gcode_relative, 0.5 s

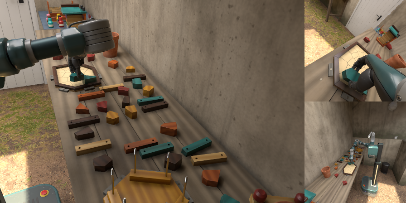R 395 166 78, 1 1 -100, -15 99 1, 34, tips 14 20 125, 24 69 125, 6 69 126, -10 43 56, -22 41 51. Base. Camera 165 -984 625, 43 73 -52, 88 -48 5

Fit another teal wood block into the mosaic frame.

G91 G1 X0.6 Y0.0 Z-10.0 A0.0 B0.0 C0.0 S19.2
